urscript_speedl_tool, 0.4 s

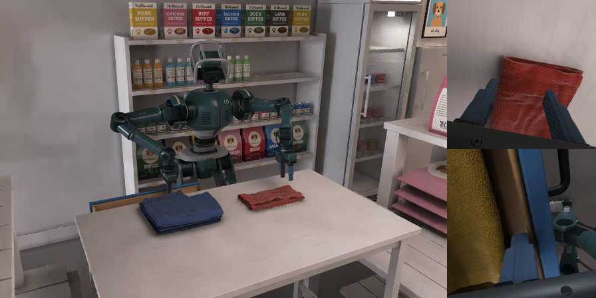R -268 867 1837, -1 100 5, -45 -6 89, 0. L 310 743 1763, 7 99 -12, 44 -14 -89, 56. Base. Camera 1723, 0 33 95, 100 -1 0

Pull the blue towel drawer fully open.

speedl(in_tool([0.000, 0.085, 0.007, -0.04, 0.00, 0.00]), a=5) # right
rq_move(255) # right
speedl(in_tool([0.000, 0.000, 0.000, 0.00, 0.00, 0.00]), a=5) # left
rq_move(124) # left
set_base([0.000, 0.000, 0.000])
